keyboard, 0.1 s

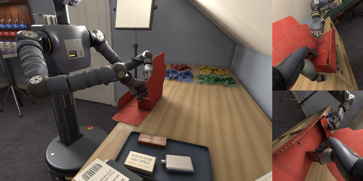R 25 360 732, 42 90 -13, 32 -1 95, 0, tips 17 41 123, 21 53 126, 5 51 124, -10 36 115, -27 49 109. L 72 351 953, 0 96 -27, -4 27 96, 82, tips 15 1 124, 21 -95 125, 4 -98 125, -12 -96 122, -28 -96 106. Base. Camera 1177, 0 39 92, 100 0 0

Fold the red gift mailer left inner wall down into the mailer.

L> d6 f6 s2 e7 x1
